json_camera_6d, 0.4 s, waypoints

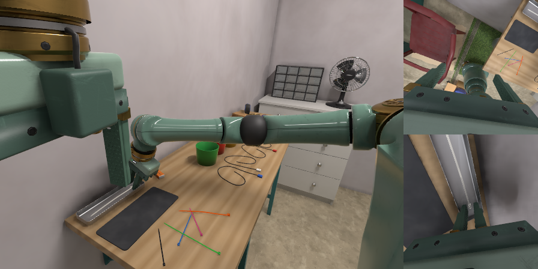R -213 150 641, -37 78 51, -78 -55 29, 15. L -106 63 167, -4 93 37, 30 -34 89, 110. Camera 408, 4 -93 -37
{"right": {"position": [-0.213, 0.150, 0.641], "rotation": [-0.504, 0.290, -0.813, -0.781, -0.554, 0.287], "gripper": 0.015}, "left": {"position": [-0.106, 0.063, 0.167], "rotation": [-0.952, -0.147, 0.269, 0.304, -0.343, 0.889], "gripper": 0.110}}

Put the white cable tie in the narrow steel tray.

{"right": {"position": [-0.213, 0.148, 0.640], "rotation": [-0.505, 0.289, -0.814, -0.781, -0.555, 0.287], "gripper": 0.015}, "left": {"position": [-0.106, 0.063, 0.167], "rotation": [-0.952, -0.148, 0.269, 0.304, -0.343, 0.889], "gripper": 0.110}}
